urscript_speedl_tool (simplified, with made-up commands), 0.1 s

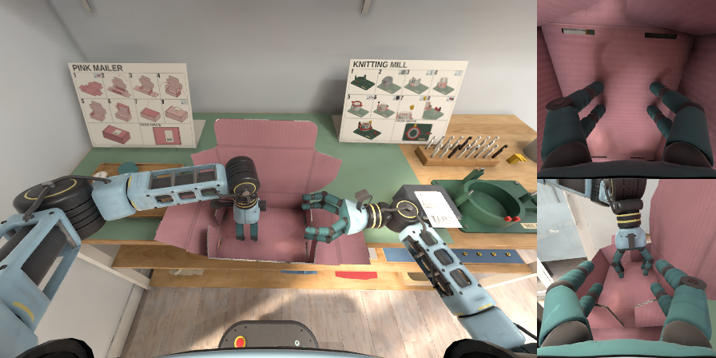R 104 467 257, -100 9 4, 5 9 99, 81, tips 18 -51 133, 19 46 133, -19 44 134, -19 -44 134. L -55 555 277, 0 100 0, 2 0 100, 59, tips 19 38 131, 19 -37 131, -19 -38 131, -19 38 131. Base. Head 0 51. Camera 1372, 0 78 63, 100 0 0

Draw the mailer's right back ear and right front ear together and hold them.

right: speedl(in_tool([-0.003, 0.006, -0.001, -0.01, -0.01, -0.11]), a=5)
right: rq_move(84)
right: set_thumb([0.000, 0.014, -0.005])
right: set_index([0.000, -0.011, -0.003])
right: set_middle([0.000, -0.016, -0.002])
right: set_ring([0.000, 0.017, -0.002])
left: speedl(in_tool([0.000, 0.000, 0.000, 0.00, 0.00, 0.00]), a=5)
left: rq_move(154)
left: set_thumb([0.000, 0.000, 0.000])
left: set_index([0.000, 0.000, 0.000])
left: set_middle([0.000, 0.000, 0.000])
left: set_ring([0.000, 0.000, 0.000])
set_base([0.000, 0.000, 0.00])
set_head([0.00, 0.00])
